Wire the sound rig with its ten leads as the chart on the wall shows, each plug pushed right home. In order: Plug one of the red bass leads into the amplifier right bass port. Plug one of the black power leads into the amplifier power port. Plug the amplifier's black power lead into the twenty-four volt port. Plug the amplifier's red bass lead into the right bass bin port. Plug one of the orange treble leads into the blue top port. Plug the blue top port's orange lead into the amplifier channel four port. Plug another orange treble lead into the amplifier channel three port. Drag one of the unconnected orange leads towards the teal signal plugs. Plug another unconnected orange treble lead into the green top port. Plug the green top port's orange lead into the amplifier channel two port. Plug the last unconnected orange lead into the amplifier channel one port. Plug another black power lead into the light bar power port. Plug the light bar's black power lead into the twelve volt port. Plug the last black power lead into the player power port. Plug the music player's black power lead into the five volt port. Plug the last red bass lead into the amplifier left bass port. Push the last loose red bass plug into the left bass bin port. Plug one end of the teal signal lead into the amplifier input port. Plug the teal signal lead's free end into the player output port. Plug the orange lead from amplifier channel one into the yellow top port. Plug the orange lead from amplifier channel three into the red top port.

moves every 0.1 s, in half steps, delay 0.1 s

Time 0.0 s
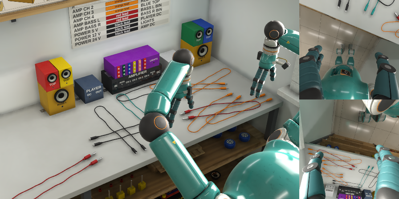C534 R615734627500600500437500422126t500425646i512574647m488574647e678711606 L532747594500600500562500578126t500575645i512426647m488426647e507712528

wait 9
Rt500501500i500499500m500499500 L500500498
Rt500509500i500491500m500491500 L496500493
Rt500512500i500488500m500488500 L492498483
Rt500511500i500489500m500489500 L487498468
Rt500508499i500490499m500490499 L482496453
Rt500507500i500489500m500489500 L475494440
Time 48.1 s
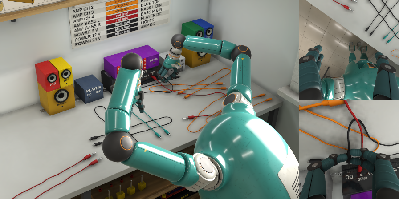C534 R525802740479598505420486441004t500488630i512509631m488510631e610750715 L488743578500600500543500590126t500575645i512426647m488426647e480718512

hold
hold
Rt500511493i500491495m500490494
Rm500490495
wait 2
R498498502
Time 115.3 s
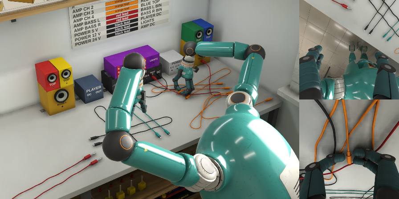C534 R544808723486598489565500424013t500484630i512515630m488515631e624745709 L490743579500600500546500589126t500575645i512426647m488426647e480718513

Ri500496501m500495500
Ri500496501m500495500
Ri500496501m500495500
Ri500496501m500498500
Ri500496501m500501500
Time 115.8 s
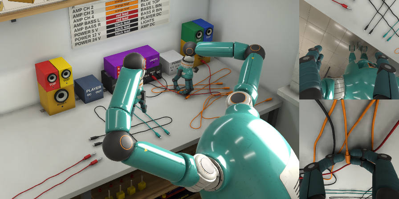C534 R544808723486598488565500424010t500481630i512510630m488508631e624745709 L490743579500600500546500589126t500575645i512426647m488426647e480718513

R498502500i500496501
Ri500495501
hold
R498502502i500495500
Rt500506498i500498499m500497499
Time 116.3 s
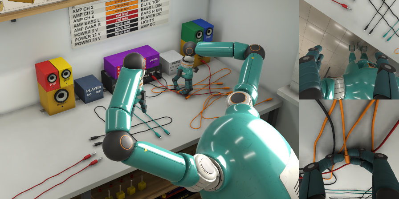C534 R544808723486598488565500424008t500481630i512505631m488509631e624745709 L490743579500600500546500589126t500575645i512426647m488426647e480718513

Rt500512495i500495496m500493496
Rt500517491i500491493m500489493
R500502500t500516491i500489493m500489493
hold
hold
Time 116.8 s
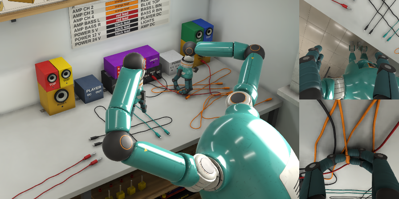C534 R544808723486598488565500424004t500485629i512505631m488508630e624745709 L490743579500600500546500589126t500575645i512426647m488426647e480718513

hold
Rm500488493
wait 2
Rt500513493i500490494m500490494
Rt500507496i500499497m500498497
Rt500499499i500509499m500507499
Rt500496501i500513500m500510500
Rt500494501i500513500m500510500
Ri500511501m500507501
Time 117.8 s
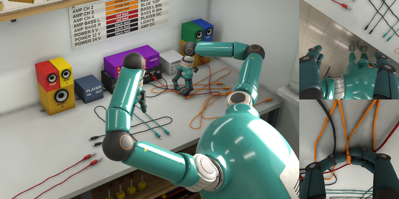C534 R544808723486598488565500424010t500485628i512511630m488513630e624745709 L490743579500600500546500589126t500575645i512426647m488426647e480718513

Rt500495502i500508501
hold
R500486500
R500458500i500502501
R500438500t500501500i500498501m500500501
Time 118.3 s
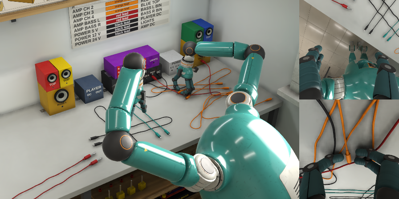C534 R544807723486598488565500424024t500479630i512522631m488519630e624745709 L490743579500600500546500589126t500575645i512426647m488426647e480718513

R500432500t500502499i500496500m500499500
R500448500
R500474500
hold
Ri500499500
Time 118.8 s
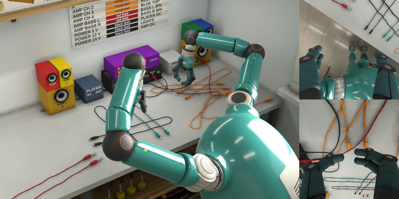C534 R544793723486598488565500424021t500480630i512519631m488519631e624744709 L490743579500600500546500589126t500575645i512426647m488426647e480718513

hold
hold
hold
hold
R498502500
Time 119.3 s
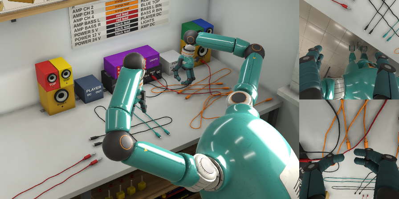C534 R544793723486598488565500424020t500481629i512518631m488518631e624744709 L490743579500600500546500589126t500575645i512426647m488426647e480718513

hold
R500500500
hold
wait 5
Re497492497
hold
